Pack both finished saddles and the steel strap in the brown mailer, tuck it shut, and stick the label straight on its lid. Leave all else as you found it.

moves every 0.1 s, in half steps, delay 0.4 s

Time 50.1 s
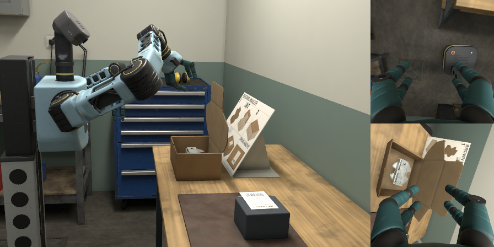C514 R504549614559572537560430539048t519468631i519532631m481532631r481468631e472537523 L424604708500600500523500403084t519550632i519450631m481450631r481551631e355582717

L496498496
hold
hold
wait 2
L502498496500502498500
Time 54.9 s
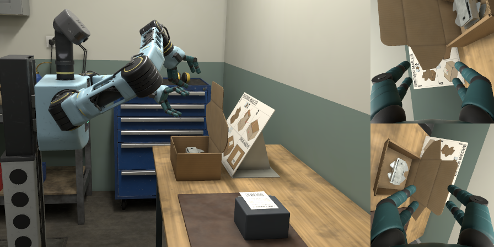C514 R508542615558572537561431539074t518454631i519544632m481544631r481456632e472534526 L498582668588532464470595512084t519550632i519450631m481450631r481551631e384568726

R590474526 L554516386495498490500e631574451
R596482528e502494566 L565518391
R592486526e500494568 L565516399499500494500
R563490517 L544510429
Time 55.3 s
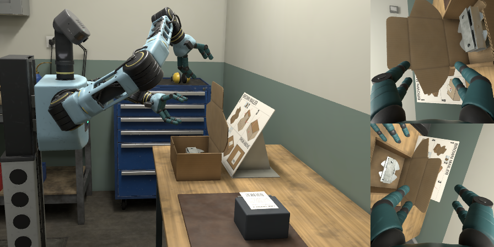C514 R521532620558573537561431539085t518449631i519550631m481550631r481450631e473531534 L501585644590521462480598508084t519550632i519450631m481450631r481551631e400579724

L519506463
R506498501
R498498500
hold
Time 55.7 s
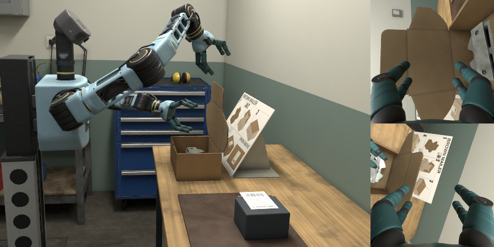C514 R535530624557573537562432539085t518449631i519550631m481550631r481450631e473530546 L511588629591518462483598506084t519550632i519450631m481450631r481551631e420588713

hold
hold
hold
L498498500
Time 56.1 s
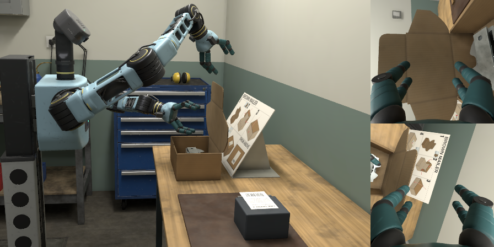C514 R536530624559572537561431538085t518449631i519550631m481550631r481450631e473530546 L512588628591518462484598506084t519550632i519450631m481450631r481551631e421589712

L500498502
hold
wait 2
R520516502 L517498485
R542532504 L538498473
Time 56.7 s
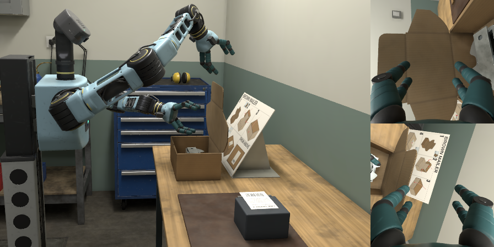C514 R536530624559572538561430538085t518449631i519550631m481550631r481450631e473530546 L512588628591518462484598506084t519550632i519450631m481450631r481551631e421589712

R562546505 L555500465
R564550505 L557500463
R546548504 L549498466
R520546502 L536496473
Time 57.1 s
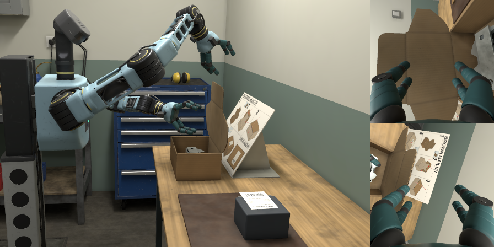C514 R540533625558572538561431539085t518449631i519550631m481550631r481450631e473532548 L516588626591518462484598506084t519550632i519450631m481450631r481551631e424589710

R486536499 L519498484
R460526495 L507498491
R442518493e502504452
R437520491
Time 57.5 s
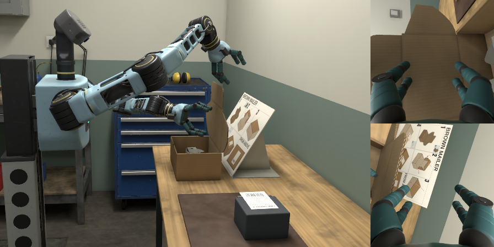C514 R548541626558572537561431539085t518449631i519550631m481550631r481450631e476536550 L525588621591518462484598507084t519550632i519450631m481450631r481551631e431590704

R439528491 L502502500m500499500
R441536491t500496500 L504504500m500498500
R449540486 L504510500
R453542482t500495500 L502514500
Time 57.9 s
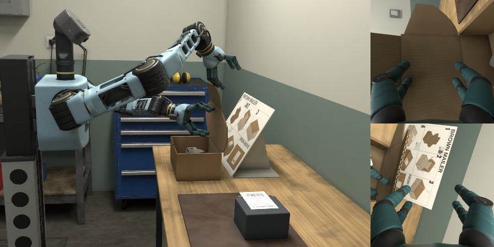C514 R540545625559571538560430538082t518452631i519550631m481550631r481450631e477538542 L525588620591517462484599506084t519550632i519450631m481451631r481551631e432590703

R461544483t500495499 L500524500
R467546487t500494499 L500534500m500502500
R479552492498498502500t500493499 L502542500m500504501
R486556495t500491498e503516484 L504548500m500506501
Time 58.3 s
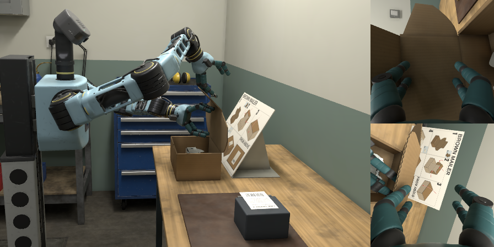C514 R531551623559571538560430538081t518453632i519550631m481550631r481450631e477540534 L525589620591517462485599507084t519550632i519450631m481447631r481551631e432591702

R496556498t500490498 L504550500m500507501
R504554500 L502548500m500507501
R506542501r500495499 L500536500m500506501
R506522502t500503501r500492499 L498516500m500505501
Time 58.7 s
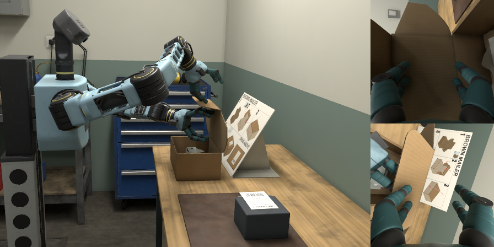C514 R527561621559572538560430539085t519450631i519550631m481550631r481453631e477543530 L525596620591517462485599507084t519550632i519450631m481445630r481551631e430595702

R502478500t500505501r500491499 L482486504
R500436500r500490499 L459456511m500501500e490474529
R508406495 L433438528m500498500e474460550
R517402485502500498500r500493500 L418434549502500502500m500497500
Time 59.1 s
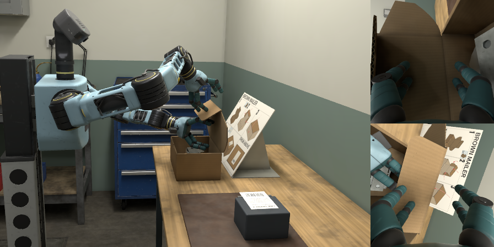C514 R527567621558572537561431539089t519445630i519550631m481550631r481454631e478546529 L526602620591517462484598506084t519550632i519450631m481452631r481551631e429599701

R522424456504504494500r500496500 L417444575503500506500
R519454423505506490500r500502500e483496442 L426458596507500513500
R515474397507510487500r500505500e477510414 L433468609508500519500
R514486383507510487500e472520403 L438472613510500521500
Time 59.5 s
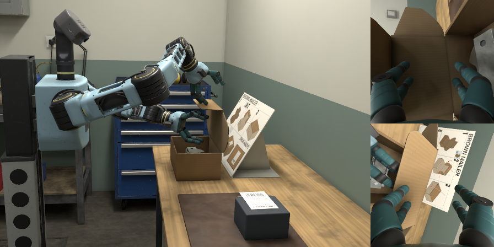C514 R529554620558572537561431539085t519449631i519550631m481550631r481446630e477541531 L516593624591518463483598507084t519550632i519450631m481452632r481551631e424593708

R512498379507510487500e466530401 L450470618510500521500
R510510376507510487500e458538400 L466470620508498521500
R510530378507512485500e450548399 L498466616505488516500
R508550380507514483500e442554403 L531464609503478512500
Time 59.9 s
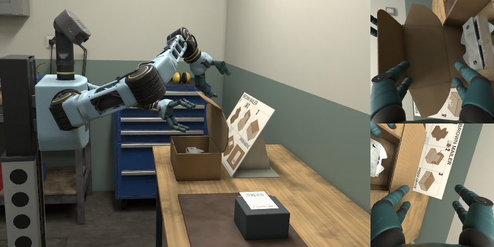C514 R533548605565566538558425533085t519449631i519550631m481550631r481448631e473542518 L504587642589528464474596511084t519550631i519450631m481450632r481551631e407580722

R508566386507514483500 L562464604503470508500
R507574390507514483500 L576466599501468506500
R511576399507514483500 L584466595501468506500
R516576407507514483500 L587468590501468506500
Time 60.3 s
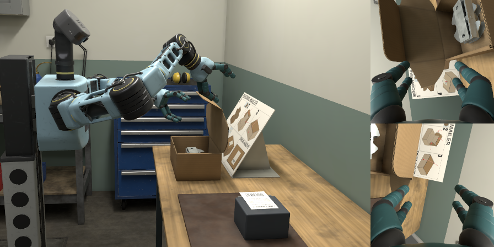C514 R535553581575556536551417524085t519449631i519550631m481550631r481449631e465550500 L503582665588539472463592512084t519550631i519450631m481450632r481551631e394570726

R536572435505516488500 L594478570501470506500
R559564465502518496500 L600490547501472506500
R581556495500518502500 L604502523501476506500e602500458
R585546513498518504500 L600508508502480504500e596498454
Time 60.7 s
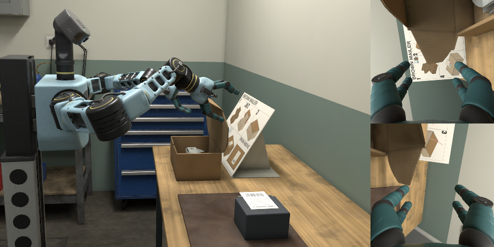C514 R539566564583546531543411516085t519449631i519550631m481550631r481449631e452560486 L518576682589543488457590505084t519550631i519450631m481450632r481551631e401569725

R561530517 L566506500502486502500e565498465
L530502497e534498481
R504498504500502500500
L496496500
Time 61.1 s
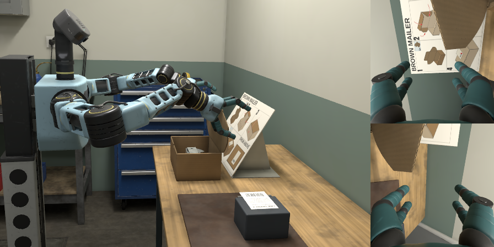C514 R552576562585547523545412512085t519449631i519550631m481550631r481449631e457562489 L536577687588547500453588500084t519550631i519450631m481450632r481551631e418569719

hold
R500500500
hold
hold
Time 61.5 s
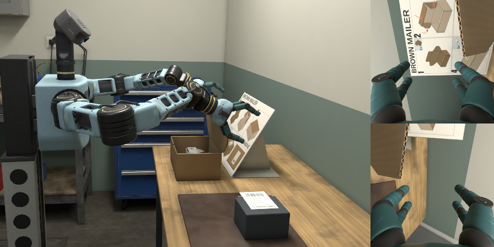C514 R554577563586547521546412511085t519449631i519550631m481550631r481449631e460562492 L538577686588547502453588499084t519550631i519450631m481450632r481551631e422569717

L498498502
hold
hold
hold
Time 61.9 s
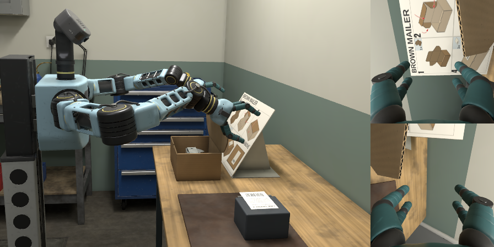C514 R555577563586547521546412511085t519449631i519550631m481550631r481449631e460562492 L538577686588547502453588499084t519550631i519450631m481450632r481551631e422569717

hold
R489498515500502500500t500497500i500504500m500504500r500497500 L494500481t500504499i500495499m500495499r500504500
R479498530 L489500467
R469498536t500497500m500504500 L479500462t500504500i500496500
R463498529 L473498468m500498500
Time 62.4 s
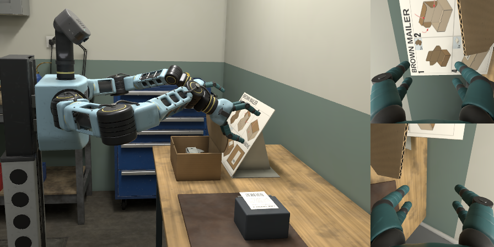C514 R554577563586547521546412511085t519449631i519550631m481550631r481449631e460562492 L538577687588547502453588499084t519550631i519450631m481450632r481551631e422569717

R460498519 L466498473
R457498514 L462498477
R454500520500494502500e491492491 L458500470498506500500
R451500528500488502500 L459500462498512502500
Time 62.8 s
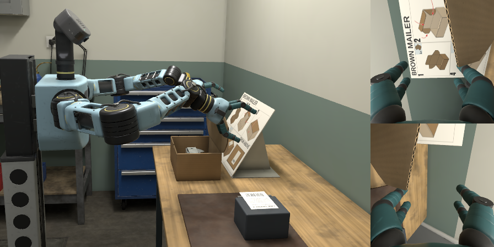C514 R550577568586547520546412511092t518446631i519554631m481554631r481446631e461562493 L535577681588547503453588499093t518555631i519445631m481446631r481554631e422569716

R453502536502484504500 L464502455498518504500
R456504540501480506500t502499501 L468504451498522506500t502500500
R460504545499474508500 L472504445499526508500
R464498549499470508500t502499500 L475498444499530508500
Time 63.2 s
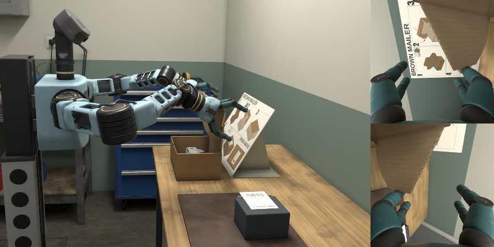C514 R543577570585548523546412513092t517446631i519554631m481554631r481446631e459561491 L529577677588547500453588501093t517555631i519445631m481445631r481554631e418569718

R468486549499466506500t501500500 L481484444499532506500
R472474550499466506500 L484472447499534506500
R474466550498468504500t500501500 L486466447500532504500
R474466550498472504500 L487468445500528504500t500499500
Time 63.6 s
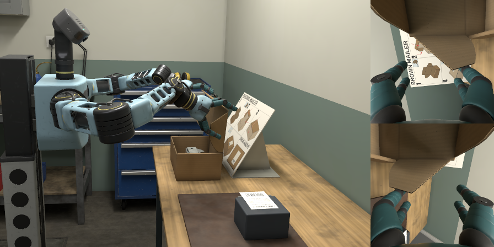C514 R534577579578552536547414522093t519445631i519554631m481554631r481446631e459561491 L523577666584552485449586510093t519555631i519445631m481445631r481554631e417569719

R477476554500480502500 L489476441500520502500
R479488556 L493488441e532490483
R487494541t500502500e522486526 L496496457t500498500e523492488
Re509490511 L496498478
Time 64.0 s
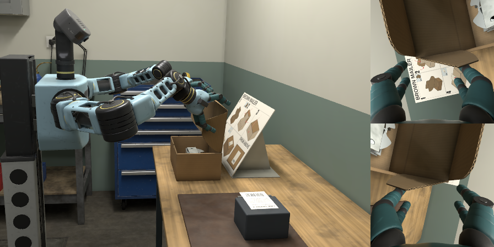C514 R530572588568555549544416532093t519444631i519554631m481554631r481446631e460559493 L521572657579554470450584520094t519556631i519445631m481445631r481554631e420567718

R496498506
hold
Rt500502500
R496502500 L498502500
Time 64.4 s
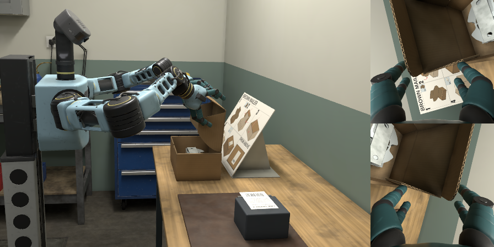C514 R528571594567555551543416533093t519445631i519554631m481554631r481446631e464557497 L521571650578554468450584521093t519555631i519445631m481445631r481554631e423566716

R488518499 L490516499
R480534496502500498500 L480534500
R472546496502498496500 L472546500498500498500
R468548495504496494500t500500501 L466548497496502496500
R460544495507492493500 L460542497495506492500
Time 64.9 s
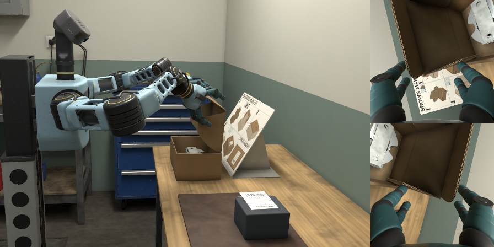C514 R528572594567554551543416533092t519446631i519554631m481554631r481446631e464557496 L521572650578554468450584521093t519554631i519445631m481445631r481554631e423566716

R454538494509488489500t499499500 L454538496493512487500
R453536492509482489500 L452536496493518485500
R453536492511478489500 L452536496491522485500t500501500i500503500
R453538490509478493500t500499500i500497501 L452538498493522489500
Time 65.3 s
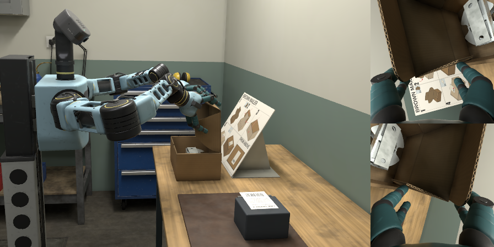C514 R523579594567552553541414532093t519447631i519556631m481554631r481446631e460561492 L516579649578552467452585520093t519554631i519444631m481445631r481554631e417570719

R455542488506478495500t501499500i500496501m500497501 L454542500495524494500i500505501
R459544487502478498500m500495501 L457544504500522500500m500504501
R465544485498480502500i500495501m500493502 L463542507502520502500i500505501m500507502
R479532488498486504500m500490502 L475530506502514504500i500505501m500510502
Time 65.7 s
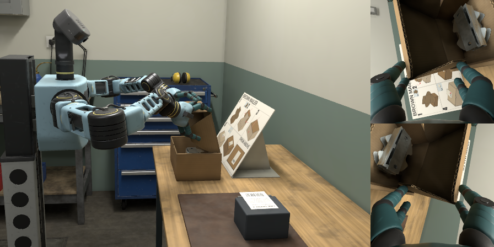C514 R514586592564542564530409530095t518446631i519557631m481558630r481446631e451565485 L506586649579542455463591521095t519554631i519443630m481442630r481554631e406573723

Rt500501500i500495500m500488503 Li500505501m500512503
Rm500486503 Li500504501m500514503
R504506500498500504500i500496500m500485503 L504506500m500514503
Rm500484504 L504506500m500515503
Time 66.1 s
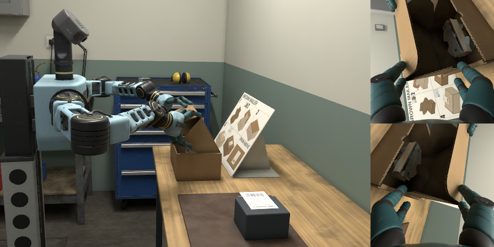C514 R507591590557540571525409532095t519445631i519556631m481562629r481446631e444567481 L499591649574541446467591525094t519555631i519444631m481438629r481554631e398573725

Rm500484503 Li500501500m500515503
Ri500499500m500484503 Lm500515503
R506504501i500500501m500484503 Li500499499
Ri500501501 Li500498499m500514502
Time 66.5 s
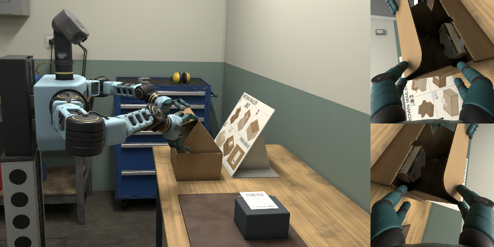C514 R506593589556541572524409533091t519446631i519553631m481560629r481446631e443567481 L498592649572541445468591525091t519555631i519448632m481441630r481554631e398573725

Rm500485503 Li500497500
R508500497498502506500t500506500i500494500m500486501r500507500 Li500498500m500514502
R509478483493512513500t500512500i500490499m500486500r500513500
R511452469488522523500t500512500m500488500r500513500
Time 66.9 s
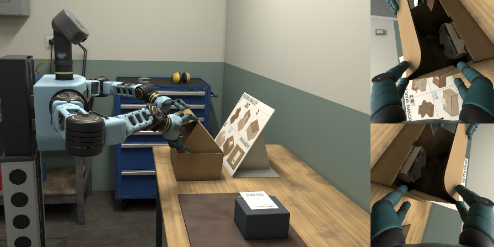C514 R506592589556541572524409533091t519446631i519552631m481556631r481446631e443567481 L498592649573541445468591525091t519555631i519448631m481444631r481554631e398573725

R504436474483528531500t500512500i500504500m500489500r500513501
R497430488481530533500t500505500i500508500m500496500r500506500
R492430499481530533500t500505500m500495500r500505500
R493430507481532533500t500503500m500495500r500503500e574450548 Lm500508501
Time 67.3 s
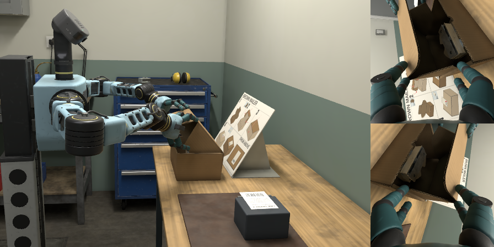C514 R507591587557545569529411534078t519453631i519547631m481547631r481453631e443566481 L498592649573541445468591525093t519555631i519446631m481446631r481554631e397573725

R493436513481532533500t500503500e575442559
R492442519481532533500t500504500i500493501m500495500r500506500e574434573 Lm500507501
R491452533481532531500t500501500i500495500m500498500r500501500 Lm500504501
R490464551481530531500i500489500 Lm500502500
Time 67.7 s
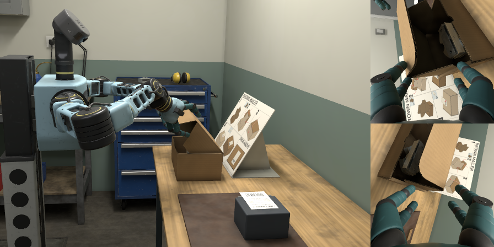C514 R507579585557562553551422536075t519461631i519553631m481540631r481462631e452560486 L499592650573541445467591525093t519555631i519445631m481449632r481554631e397573725

R494482572481530531500i500490500r500498500 Lm500501500
R496500590481530531500i500489500 Lm500499500
R498512600481532531500t500503500i500498500m500496499r500504500 Li500502501m500499500
R495518604483532531500t500499500i500495500m500501500r500499500 Li500503501m500498500
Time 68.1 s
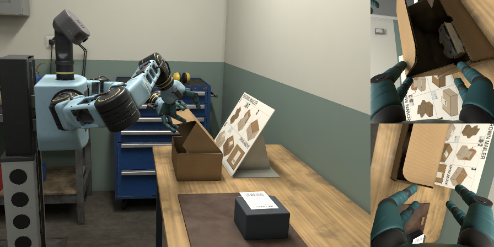C514 R505570590551580533574440531067t519464631i519548631m481536631r481465631e465549500 L499593650572541445467591525094t519555631i519444631m481452632r481554631e397573725

R498522600484530529500t500499500m500501500r500499500e526472647 Lm500497500
R500528592486526525500m500502500r500498500 Li500504501m500497500
R505540565491518513500 Li500505501m500496500
R509554533498510500500 Lm500496500
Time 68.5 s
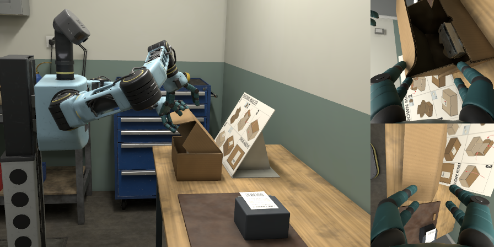C514 R505571607538592514589460521058t519465631i519540632m481534631r481466631e476541526 L499593650572542445467591525095t519555631i519443631m481450632r481554631e397573725

R507560507503502486500 Lm500496499
R502556496504500478500 L500496498i500506501m500496499
R496554496504498472500 L502478520502504502500i500502500m500496499
R494552498505500470500 L504458543504508502500i500499500m500496499
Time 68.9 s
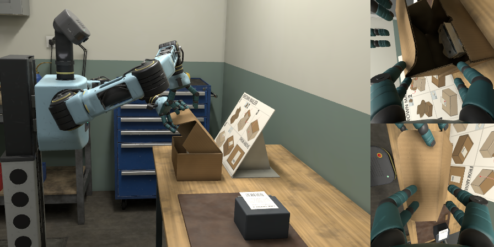C514 R505576619528596502595471512057t519464631i519537632m481536631r481464631e477540544 L499593650572542445467591525095t519555631i519443631m481448632r481554631e398573725

R494552498505500470500 L508460545508518505500
R494552498504500472500e503508492 L509472533511528507500i500498500m500501500
R492550495502498478500 L513486517515536509500m500501500
R490548495502498482500t500501500 L513490511515540509500
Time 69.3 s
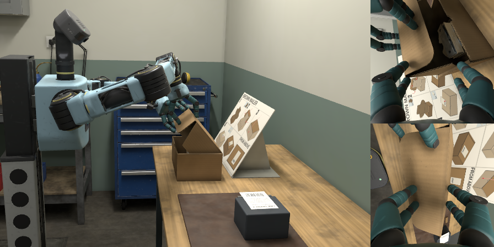C514 R505586620541591504591459511057t519464631i519537632m481536631r481464631e479543541 L499591652571543444466590526091t519555631i519448632m481445631r481554631e396572725

R488544495501500488500i500499499 L515494509515540509500e559498485
R486540495503500492500 L515496509515540509500
R484534497500500500500 L517496511515540507500
R484530495499500510500i500498500m500499500 L517494511515540509500
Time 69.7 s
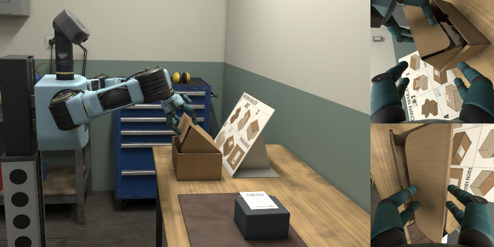C514 R505595620555584506583445511057t519464631i519537632m481536631r481464631e479544540 L501587658559550437467587538092t519555631i519446632m481445631r481554631e401571725

R482522494498500526500i500497500m500498500 L517496509515538509500
R482516494497500538500i500497500 L517496509515538509500
R484510497496500546500t500505500i500493500m500493500r500507500e504512500 L517496507515538509500
R486510497494500548500t500499500i500498500m500498500r500501500 L515496507515536509500
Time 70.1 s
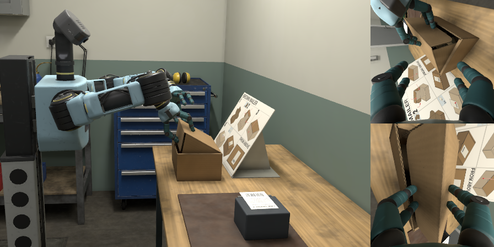C514 R502602619557582506581442510059t519463631i519538631m481538631r481463631e480547540 L503586660536560428475580554092t519555631i519446632m481445631r481554631e412571721

R488512497494500548500t500499500 L510498505512526505500
R490514497496500548500 L504500500508512503500
R492518497496500546500r500498500
R494520498496500542500i500497500
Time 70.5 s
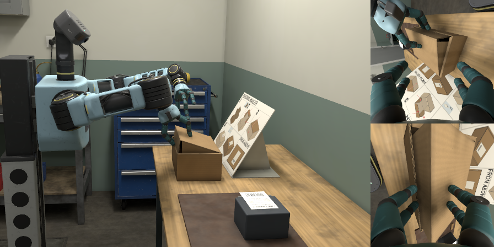C514 R499605619536593504593464512054t519466631i519537631m481536631r481466631e480549540 L506586662515567428485574566092t519555631i519446632m481445631r481554631e425569715

R496516498497500530500m500498500
Ri500496501 L498498498
Rm500498501
hold
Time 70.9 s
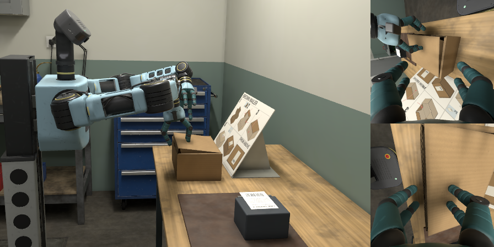C514 R497608618509600500599491512057t519464631i519538631m481537631r481464631e482554542 L507586663511570429488572569092t519555631i519446632m481445631r481554631e428568713

Rm500500501
Ri500497500m500501500
hold
Rm500501499
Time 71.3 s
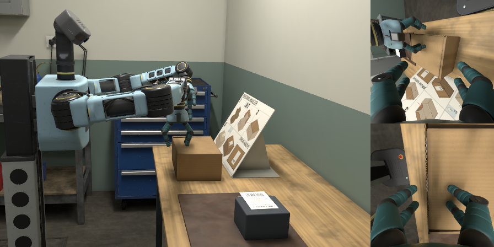C514 R497609618502600500599498512056t519464631i519537631m481535631r481464631e482555543 L507586663511570429487572569092t519555631i519446632m481445631r481554631e428568713

hold
L496498498
L496498496
Ri500499499
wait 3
